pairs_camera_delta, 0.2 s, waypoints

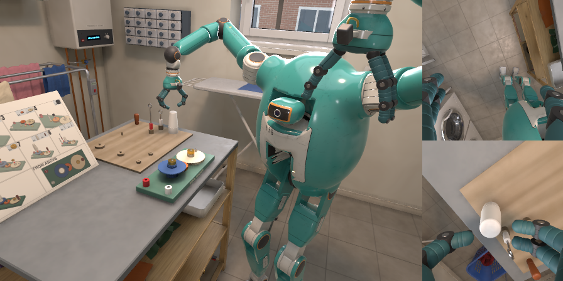R -175 -150 1252, -5 91 41, -83 19 -53, 45, tips 0 -32 129, 12 31 131, -12 31 131. L 243 -72 500, -5 90 42, -65 -35 67, 126, tips 0 75 145, 12 -74 147, -12 -74 147. Base. Camera 540, 5 -90 -42

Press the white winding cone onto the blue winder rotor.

R: position x=-4 y=-5 z=+9 rotation rx=+0.5 ry=-1.8 rz=-0.7 grip=-1 thumb thumb_x=+0 thumb_y=+0 thumb_z=+0 index index_x=+0 index_y=+0 index_z=+0 middle middle_x=+0 middle_y=-1 middle_z=+0 | L: position x=+0 y=+0 z=+0 | base forward=+0 left=+0 turn_left=+0.0
